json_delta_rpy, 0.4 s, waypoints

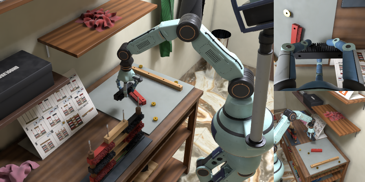R 546 -79 165, 1 0 -100, 85 53 1, 52, tips 0 -33 146, 28 14 145, -33 19 147. Base. Camera 287 1344 1289, 11 -78 -61, -99 -14 -1

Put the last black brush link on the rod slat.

{"arm": {"position": {"x": -11.5, "y": 87.1, "z": 66.9}, "rotation": {"roll": 0.4, "pitch": 0.5, "yaw": 0.0}, "grip": 0.26, "thumb": {"thumb_x": 0.0, "thumb_y": 3.9, "thumb_z": -1.0}, "index": {"index_x": -7.0, "index_y": 1.0, "index_z": -1.0}, "middle": {"middle_x": 10.5, "middle_y": -6.2, "middle_z": -3.2}}}
